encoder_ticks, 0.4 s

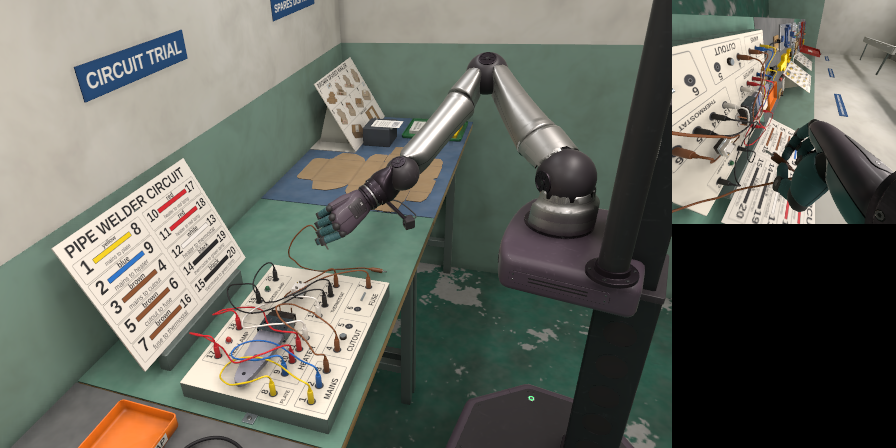R joints 43 67 74 123 10 -18 -143, 523 241 969, 81 20 -55, -19 98 9, 0, tips 18 35 107, 19 55 108, 7 45 63, -11 43 56, -22 41 51. Torso joints 679. Base. Camera -59 1083 1591, 46 -73 -50, -86 -50 -7
2533,2806,2896,3444,2159,1845,417,0,18,35,107,19,55,108,7,45,63,-11,43,56,-22,41,51,679,0,0,2048

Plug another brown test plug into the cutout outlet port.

2491,3067,2877,3488,2011,1799,369,0,19,38,105,20,52,106,7,44,66,-10,42,59,-21,40,54,679,0,0,2048
